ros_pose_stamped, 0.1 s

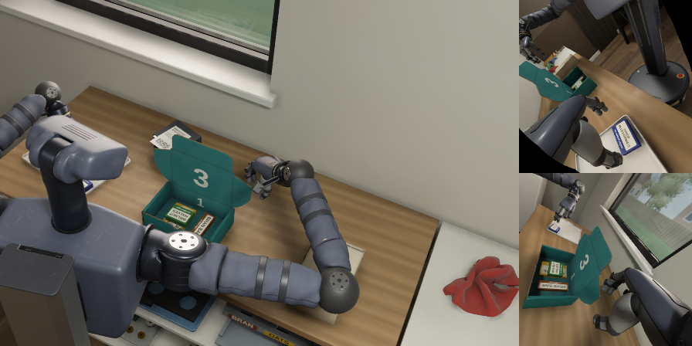R 449 -321 1007, 15 14 -98, 72 67 21, 45, tips 15 17 124, 24 77 125, 6 77 125, -10 40 66, -21 39 59. L 519 245 882, 0 0 -100, 49 87 0, 81, tips 15 1 124, 24 -94 125, 6 -94 125, -10 -41 66, -21 -39 60. Base. Camera -668 -455 2160, 71 8 -70, 20 -98 8
right_pose: {position: {x: 0.4494, y: -0.3212, z: 1.0071}, orientation: {x: 0.398, y: 0.912, z: 0.096, w: 0.042}}
right_gripper: {position: 0.0449}
right_thumb: {thumb_x: 0.0145, thumb_y: 0.0169, thumb_z: 0.1243}
right_index: {index_x: 0.0235, index_y: 0.0769, index_z: 0.1254}
right_middle: {middle_x: 0.0063, middle_y: 0.0768, middle_z: 0.1252}
right_ring: {ring_x: -0.0100, ring_y: 0.0405, ring_z: 0.0662}
right_little: {little_x: -0.0214, little_y: 0.0393, little_z: 0.0595}
left_pose: {position: {x: 0.5185, y: 0.2450, z: 0.8816}, orientation: {x: -0.250, y: -0.968, z: 0.000, w: 0.001}}
left_gripper: {position: 0.0806}
left_thumb: {thumb_x: 0.0150, thumb_y: 0.0012, thumb_z: 0.1241}
left_index: {index_x: 0.0238, index_y: -0.0944, index_z: 0.1254}
left_middle: {middle_x: 0.0065, middle_y: -0.0944, middle_z: 0.1253}
left_ring: {ring_x: -0.0103, ring_y: -0.0408, ring_z: 0.0657}
left_little: {little_x: -0.0212, little_y: -0.0387, little_z: 0.0597}
base: {forward: 0.0000, left: 0.0000, turn_left: 0.000}

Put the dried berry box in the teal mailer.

right_pose: {position: {x: 0.4492, y: -0.3213, z: 1.0071}, orientation: {x: 0.398, y: 0.912, z: 0.096, w: 0.042}}
right_gripper: {position: 0.0452}
right_thumb: {thumb_x: 0.0147, thumb_y: 0.0167, thumb_z: 0.1243}
right_middle: {middle_x: 0.0063, middle_y: 0.0772, middle_z: 0.1252}
right_ring: {ring_x: -0.0103, ring_y: 0.0405, ring_z: 0.0666}
right_little: {little_x: -0.0205, little_y: 0.0393, little_z: 0.0596}
left_pose: {position: {x: 0.5183, y: 0.2451, z: 0.8816}, orientation: {x: -0.156, y: -0.988, z: 0.000, w: 0.001}}
left_gripper: {position: 0.0758}
left_thumb: {thumb_x: 0.0150, thumb_y: -0.0034, thumb_z: 0.1246}
left_index: {index_x: 0.0238, index_y: -0.0923, index_z: 0.1254}
left_middle: {middle_x: 0.0065, middle_y: -0.0924, middle_z: 0.1253}
left_ring: {ring_x: -0.0103, ring_y: -0.0405, ring_z: 0.0650}
left_little: {little_x: -0.0208, little_y: -0.0388, little_z: 0.0599}
base: {forward: -0.0001, left: 0.0000, turn_left: 0.000}
